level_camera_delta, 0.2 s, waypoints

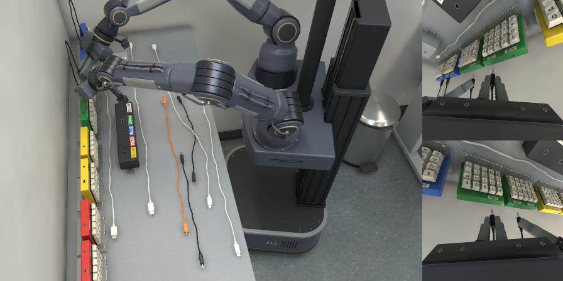R -413 963 1025, -56 71 -43, 60 0 -80, 10. L -397 962 941, -61 70 37, -52 0 -85, 10. Base. Camera 1123, 0 79 61, 100 0 0

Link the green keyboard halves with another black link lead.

R500513499500500501490 L498514499500500500490 B500500500
